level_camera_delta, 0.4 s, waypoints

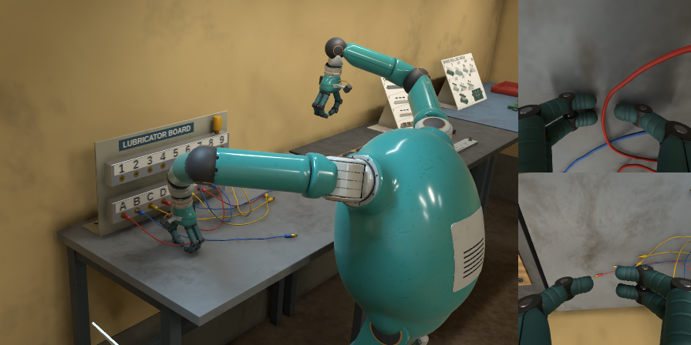R 261 558 2008, -3 100 3, -68 0 -73, 24, tips 0 -21 129, 12 20 130, -12 20 130. L -173 862 1583, 7 100 6, -74 1 67, 18, tips 0 19 129, 12 -17 129, -12 -15 131. Base. Camera 861, 2 36 93, 100 -5 0

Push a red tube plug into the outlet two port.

R499500500500499501499t500500500i500500500m500500500 L500502499500500500488t500494500i500506501m500508500 B500500500
